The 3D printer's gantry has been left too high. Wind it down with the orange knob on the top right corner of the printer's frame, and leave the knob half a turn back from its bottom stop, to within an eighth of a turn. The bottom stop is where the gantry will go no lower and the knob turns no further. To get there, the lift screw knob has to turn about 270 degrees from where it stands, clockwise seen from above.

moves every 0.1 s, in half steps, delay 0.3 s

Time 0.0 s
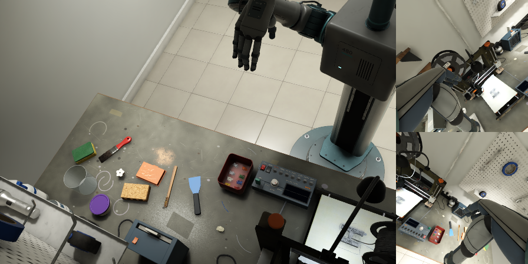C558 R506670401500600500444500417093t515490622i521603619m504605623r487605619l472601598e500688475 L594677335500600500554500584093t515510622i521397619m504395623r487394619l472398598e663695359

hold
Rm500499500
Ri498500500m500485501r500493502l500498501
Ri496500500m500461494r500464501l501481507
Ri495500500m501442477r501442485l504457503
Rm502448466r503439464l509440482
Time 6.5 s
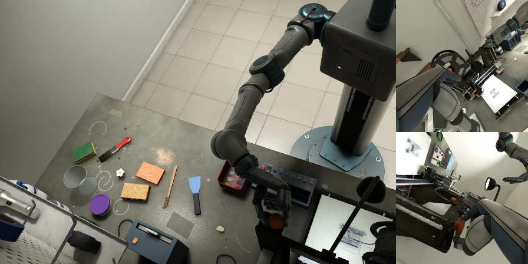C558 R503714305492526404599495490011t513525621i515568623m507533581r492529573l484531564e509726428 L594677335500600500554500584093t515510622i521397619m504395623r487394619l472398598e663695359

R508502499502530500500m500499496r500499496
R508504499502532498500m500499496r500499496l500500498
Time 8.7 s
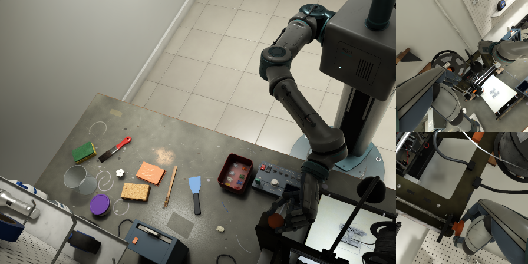C558 R503713305408526471529495404011t513525622i516568622m507533570r492529564l483531557e518714424 L593677335500600500554500584093t515510622i521397619m504395623r487394619l472398598e663695359

R510502499t500499500i500499500r500500501
R510500501t500498500i500502500r500500501
R508498501500496500500t500496500i500504500r500500499
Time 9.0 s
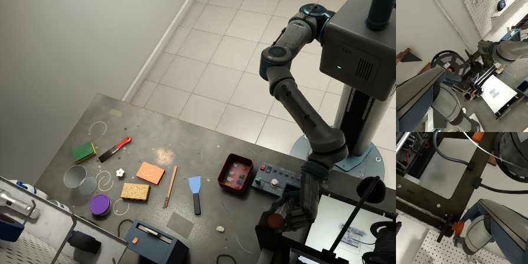C558 R503713305408526471529495404011t513525622i516568623m507533570r492529564l483531557e518714424 L593677335500600500554500584093t515510622i521397619m504395623r487394619l472398598e663695359

R504496502500486500500t501492499i500509500m500500503r500500503l500500502
R498498504500472500500t502492499m500502509r500500505l500499505
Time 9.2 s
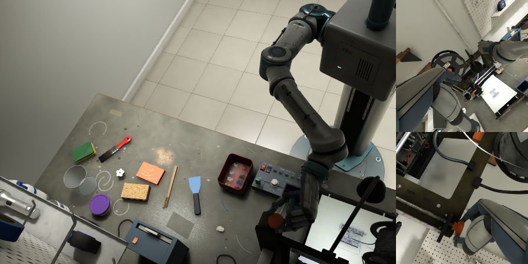C558 R504713305408526471529495404013t513523622i516569623m507533570r492529565l483531557e518713424 L593677335500600500554500584093t515510622i521397619m504395623r487394619l472398598e664695359

R492498507500456500500t502494500i499505500r499502510l499501507
R491498509500446500500t501499500m499502509l500500505
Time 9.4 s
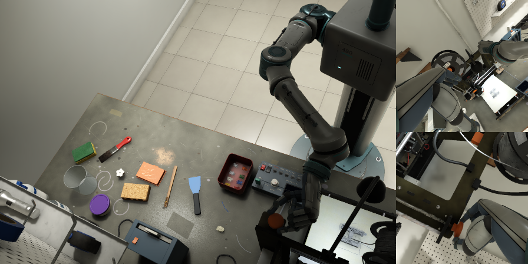C558 R505713305408526469530495405016t512521622i516571623m507533570r492529565l483531557e518713425 L594677335500600500554500584093t515510622i521397619m504395623r487394619l472398598e664695359

R491498509500444498500t501502500m499502508r499502507l500501507
R492500507500444498500t501502500m500501503l500501506e458534535
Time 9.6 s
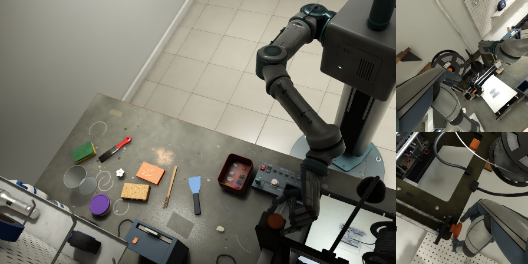C558 R505713305412526461539495408024t513516621i516577623m507533573r492529568l483531559e513715427 L594677335500600500554500584093t515510622i521397619m504395623r487394619l472398598e663695359

R494500504500444500500m500501503l500502506e472536524
R490500503500448500500m500501503l500501502
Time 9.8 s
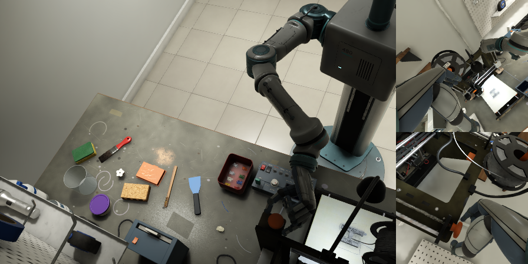C558 R504713306424526440561496421027t514514622i515578623m506534580r492531575l483531564e503720435 L593677335500600500554500584093t515510622i521397619m504395623r487394619l472398598e663695359

R488498501498452500500m500501503l500501502
R490498501498452498500m500501502
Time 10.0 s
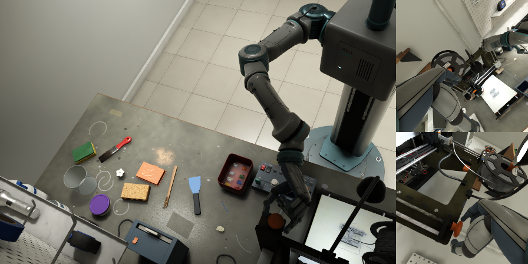C558 R504713306434527430572495431026t515516621i515578623m506535583r491531577l483531567e501721436 L593677335500600500554500584093t515510622i521397619m504395623r487394619l472398598e663695359

R492500501500448500500m500500502
R492502501500448500500
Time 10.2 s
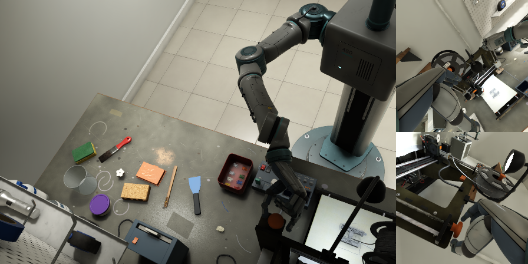C558 R504713306449527418584496446026t515516622i515578623m506536584r491531578l482532569e500725438 L594677335500600500554500584093t515510622i521397619m504395623r487394619l472398598e663695359

R496502498498456500500m500500501l500500501
R498502498498466502500
